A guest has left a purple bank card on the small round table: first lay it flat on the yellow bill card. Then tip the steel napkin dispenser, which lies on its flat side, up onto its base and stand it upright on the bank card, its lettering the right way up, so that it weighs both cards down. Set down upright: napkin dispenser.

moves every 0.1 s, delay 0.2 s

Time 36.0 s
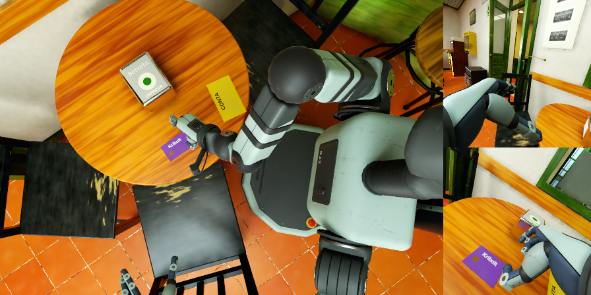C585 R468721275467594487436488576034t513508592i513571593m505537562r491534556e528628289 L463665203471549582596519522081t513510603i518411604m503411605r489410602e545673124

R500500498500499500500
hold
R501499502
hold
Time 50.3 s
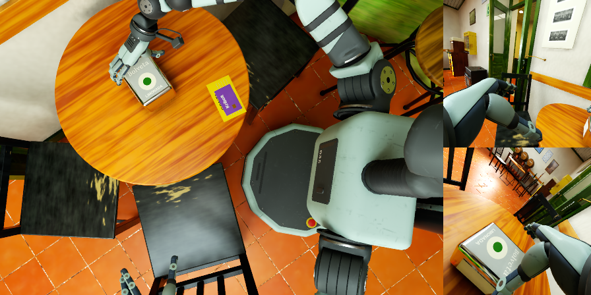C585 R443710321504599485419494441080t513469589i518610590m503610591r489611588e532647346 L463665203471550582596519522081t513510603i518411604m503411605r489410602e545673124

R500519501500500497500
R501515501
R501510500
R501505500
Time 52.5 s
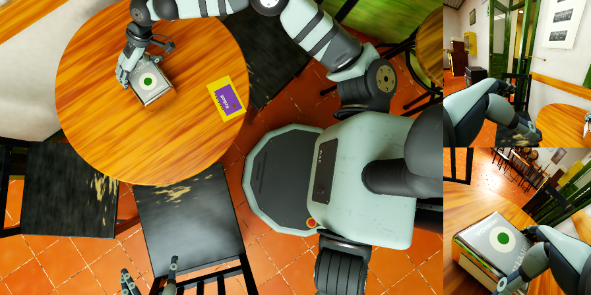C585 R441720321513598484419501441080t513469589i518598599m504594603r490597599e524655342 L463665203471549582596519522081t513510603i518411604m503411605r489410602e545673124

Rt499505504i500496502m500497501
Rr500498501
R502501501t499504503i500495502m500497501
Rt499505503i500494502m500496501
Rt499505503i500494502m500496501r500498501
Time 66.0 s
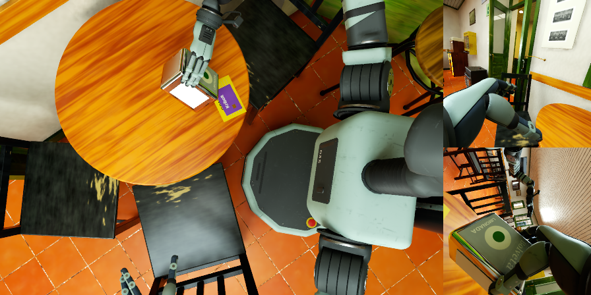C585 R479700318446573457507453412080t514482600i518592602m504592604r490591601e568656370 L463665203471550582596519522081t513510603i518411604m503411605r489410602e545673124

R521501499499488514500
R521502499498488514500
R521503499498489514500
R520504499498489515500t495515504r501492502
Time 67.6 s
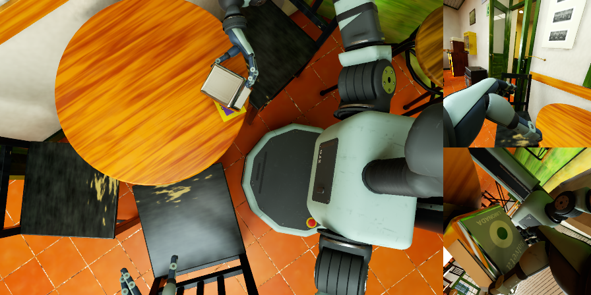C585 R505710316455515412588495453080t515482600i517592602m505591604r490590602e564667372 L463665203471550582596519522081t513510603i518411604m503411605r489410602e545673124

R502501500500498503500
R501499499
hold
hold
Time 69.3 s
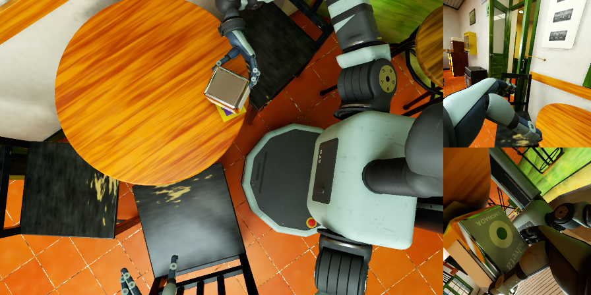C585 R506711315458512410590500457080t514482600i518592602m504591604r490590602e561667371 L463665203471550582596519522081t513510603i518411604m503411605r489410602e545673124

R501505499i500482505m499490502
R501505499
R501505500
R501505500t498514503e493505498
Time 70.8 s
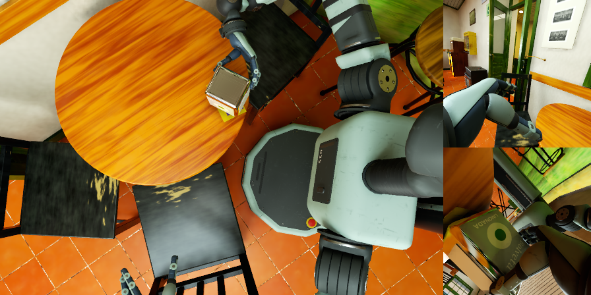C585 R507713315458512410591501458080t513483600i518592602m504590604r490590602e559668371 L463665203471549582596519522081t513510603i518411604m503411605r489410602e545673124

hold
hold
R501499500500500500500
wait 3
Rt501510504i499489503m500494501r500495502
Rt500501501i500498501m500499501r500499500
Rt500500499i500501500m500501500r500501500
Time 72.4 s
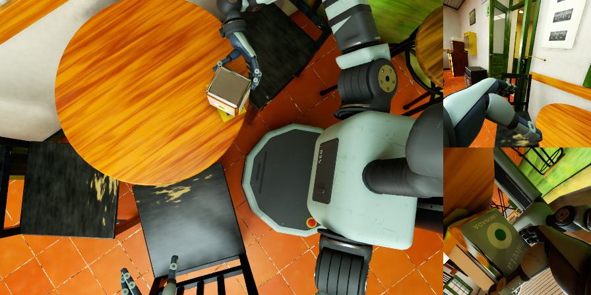C585 R507714315458512410591501458080t514477597i518597600m504595602r490594600e559668371 L463665203471550582596519522081t513510603i518411604m503411605r489410602e545673124

R502499501t497497497i500505497m500504498r500508495
R503499503t498495494i500507495m500507495r500507495
R505498507t499494493i500507495m500508494r500508494
R508497513t501497497m500506495r500505496
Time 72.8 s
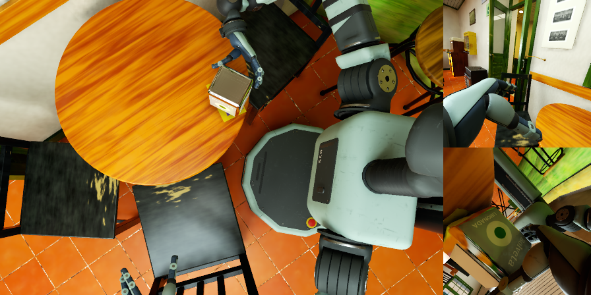C585 R507713316458512410591501458080t512472592i518604594m504603597r490605593e559668371 L463665203471550582596519522081t513510603i518411604m503411605r489410602e545673124

R509494517501500499500i500502498
R509489518504500498500t501500501
R510483518508500497500
R510476517512500495500e511484500
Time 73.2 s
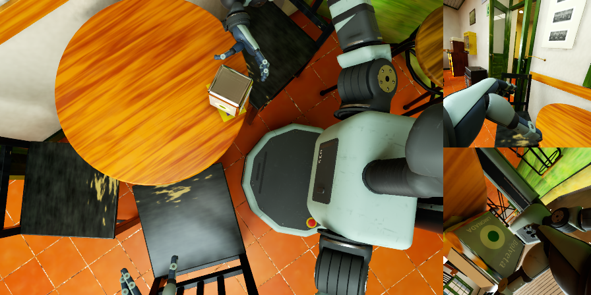C585 R510712322458514410591500458080t512469588i518610590m504610591r490611588e566670373 L463665203471550582596519522081t513510603i518411604m503411605r489410602e545673124

R509472516515500493500
R508472516516500492500
R508474514515500493500
R507481510511500495500
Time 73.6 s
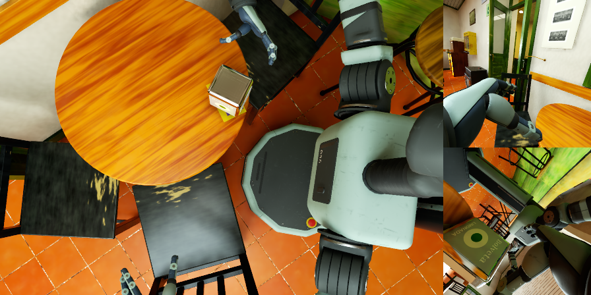C585 R513703329459531414590501457080t512469589i518610590m504611591r490611588e570664373 L463664203471549582596519522081t513510603i518411604m503411605r489410602e545673124

R505488506506500497500
hold
hold
R501500500
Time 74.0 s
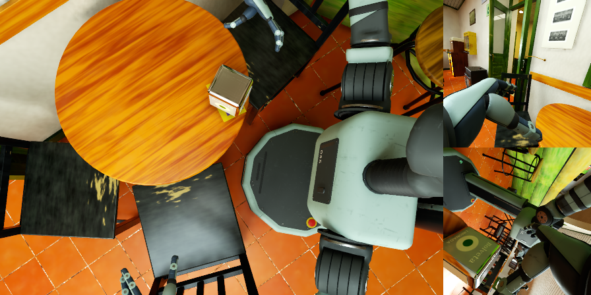C585 R516695334462548421590500457080t512469589i518610590m504611591r490611588e575660372 L463665203471549582596519522081t513510603i518411604m503411605r489410602e545673124

hold
hold
hold
hold
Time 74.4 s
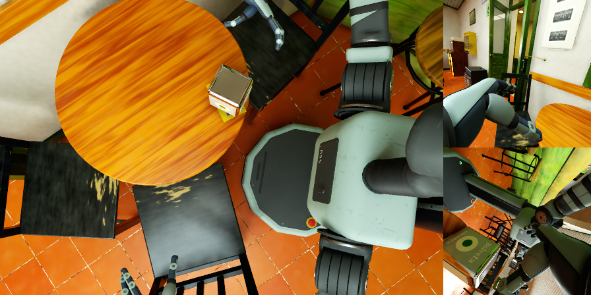C585 R516695335462548421590500457080t512469589i518610590m504611591r490611588e575660372 L463665203471550582596519522081t513510603i518411604m503411605r489410602e545673124

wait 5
R501499499501500500500
hold
hold
hold
hold
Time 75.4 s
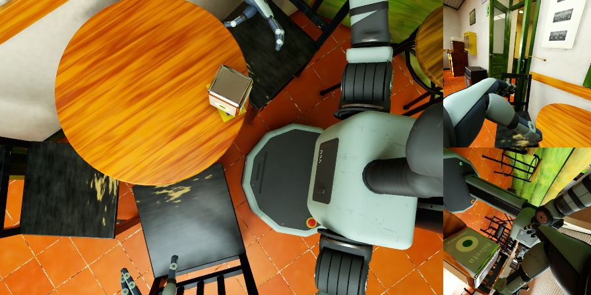C585 R516695335462548421590500457080t512469589i518610590m504611591r490611588e575659372 L463665203471550582596519522081t513510603i518411604m503411605r489410602e545673124

hold
hold
hold
hold
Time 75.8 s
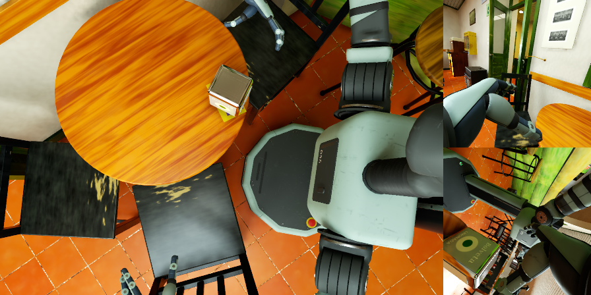C585 R516695335462548421590500457080t512469589i518610590m504611591r490611588e575659372 L463665203471550582596519522081t513510603i518411604m503411605r489410602e545673124

done
